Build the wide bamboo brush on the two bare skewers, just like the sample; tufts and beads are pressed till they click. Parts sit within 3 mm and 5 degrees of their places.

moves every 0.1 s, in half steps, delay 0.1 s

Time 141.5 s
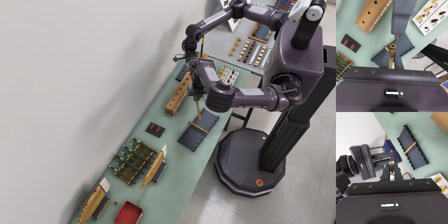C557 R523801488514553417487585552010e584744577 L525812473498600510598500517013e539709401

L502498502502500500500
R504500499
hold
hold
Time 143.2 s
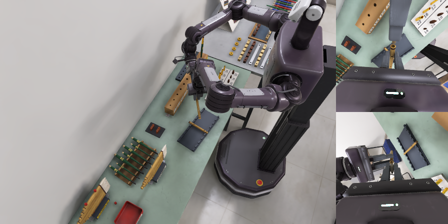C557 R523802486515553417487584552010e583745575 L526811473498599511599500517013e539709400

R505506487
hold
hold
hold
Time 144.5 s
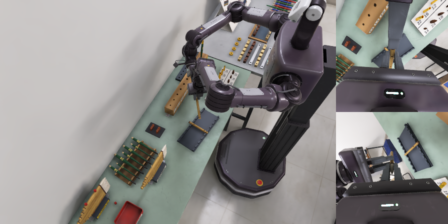C557 R524805482515553416488585552010e582747574 L526811474498599510599500516013e539709401

R508506488 L498490511506500501500
R503502495500500500512e493490495 L502498500502500500500
R502500498e493494495 L502498498500500500500
L504498497
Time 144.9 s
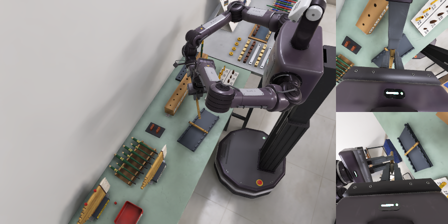C557 R524805482515553416488585552010e582746574 L526811474498599510599500516013e539710400

hold
R502498502
R500490512 L501502496
R496480529 L500504488498502500500
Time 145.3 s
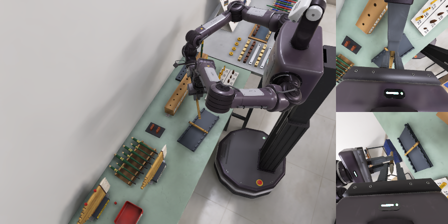C557 R524804482515553416488585552022e582746574 L526811473498599510599500516013e539710400

R491470555504500501500 L489504467494506499500
R485464578509500502500 L475502444485510499500e504488499
R476470596517500505500 L455498417477516496500
R472480604527500505500 L437494398471522498500e501496504
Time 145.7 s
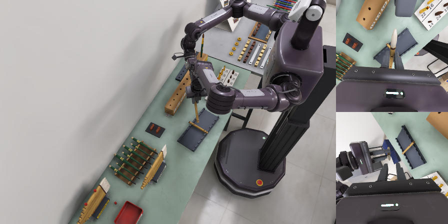C557 R521799494514556418487583554022e584740577 L522812466499600505599500512013e540709399

R467490602534500506500 L427490388467526498500e498498511
R468498596536498507500 L424490385464528501500
R478500572529498504500 L424490387466528503500
R487498545519500502500 L422490387470528504500
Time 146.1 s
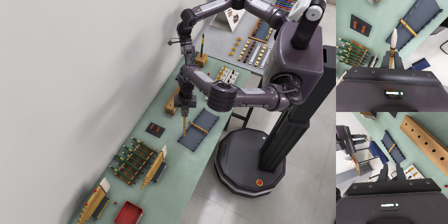C557 R513797519511575435483566573022e581725575 L504811440498598478600500490013e540706400

R496498521509500502500 L423492389476528505500e500494508
R503500505504500501500 L421496389481528506500e499506494
L419500392483528507500e497530474
L422506395487526507500e498546460
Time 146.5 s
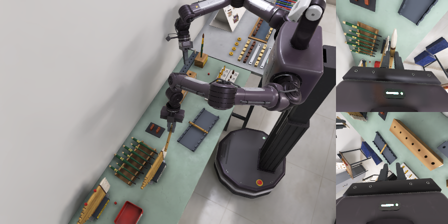C557 R512797523510579440483561577022e581723574 L486810416489593464595499470013e540707397

L433516407493524504500e498550462
L447522427496520503500e498548470
L469522455499512504500e496540482
L488516480498504502500e497528495
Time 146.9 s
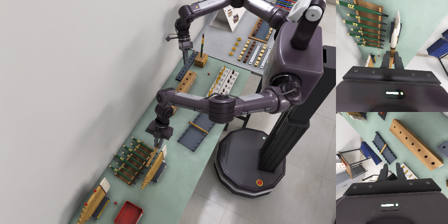C557 R512797523510579440483561578022e581723574 L472814398481590462589499455013e541716389

L499508496498502502500e495518503
L500502502e496514503
L502500502
hold
